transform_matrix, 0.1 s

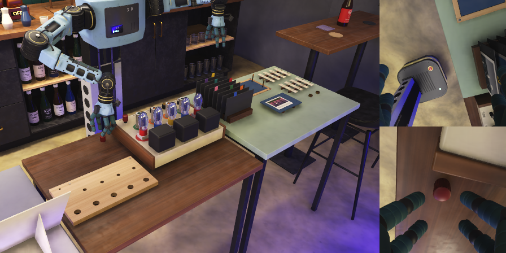R 400 -331 58, 4 -22 -97, 98 19 -1, 37, tips 18 -26 131, 19 26 131, -19 26 131, -19 -26 131. L 372 399 305, 0 0 -100, 93 -37 0, 112, tips 19 66 131, 19 -66 131, -19 -66 131, -19 66 131. Base. Camera 1570 -1032 952, -57 62 -54, 70 71 7
right matrix: -0.184 0.982 0.037 0.400 0.956 0.188 -0.223 -0.331 -0.226 -0.006 -0.974 0.058; gripper: 0.037; thumb: 0.018 -0.026 0.131; index: 0.019 0.026 0.131; middle: -0.019 0.026 0.131; ring: -0.019 -0.026 0.131
left matrix: 0.374 0.927 -0.002 0.372 0.927 -0.374 0.000 0.399 -0.001 -0.001 -1.000 0.305; gripper: 0.112; thumb: 0.019 0.066 0.131; index: 0.019 -0.066 0.131; middle: -0.019 -0.066 0.131; ring: -0.019 0.066 0.131
base: 0.000 0.000 0.000

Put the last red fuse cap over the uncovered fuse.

right matrix: -0.182 0.983 0.036 0.401 0.957 0.185 -0.223 -0.334 -0.226 -0.006 -0.974 0.056; index: 0.019 0.027 0.131
left matrix: 0.374 0.927 -0.001 0.372 0.927 -0.374 0.000 0.399 -0.001 -0.001 -1.000 0.305
